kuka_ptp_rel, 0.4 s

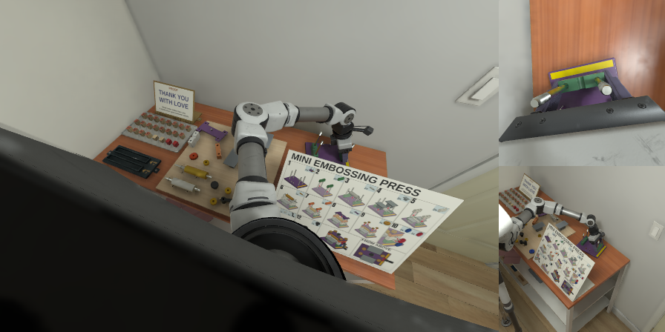R joints -32 88 102 83 79 55 29, 834 -186 44, 11 -41 -91, -97 -25 0, 75. Torso joints 681. Base. Head 22 56. Camera 236 27 640, 52 21 -83, 37 -93 0

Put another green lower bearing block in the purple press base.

PTP_REL {A1 0.07, A2 -0.47, A3 0.36, A4 -0.17, A5 0.33, A6 -0.44, A7 0.08}
GRIP(84.9)
